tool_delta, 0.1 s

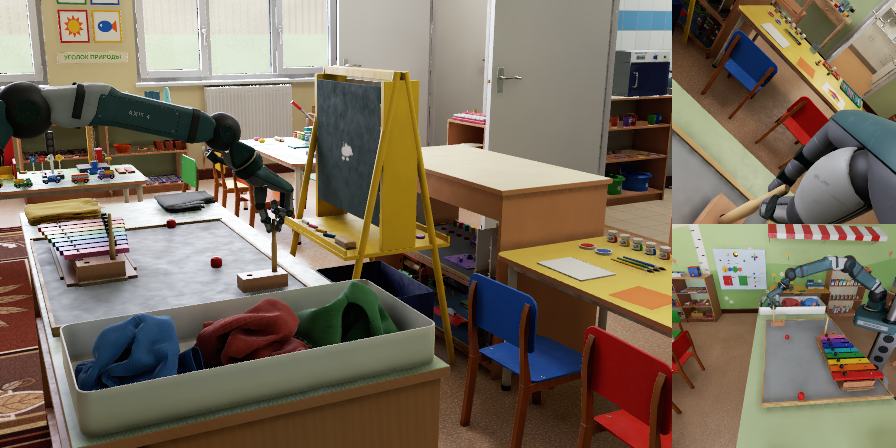R -132 390 1511, 0 100 0, 89 0 46, 0, tips 15 37 124, 16 55 126, 7 44 67. Base. Camera 534, 0 25 97, 100 0 0

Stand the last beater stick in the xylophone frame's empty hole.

R508486466500500499500t501506499i501495499m500500500 B500500500
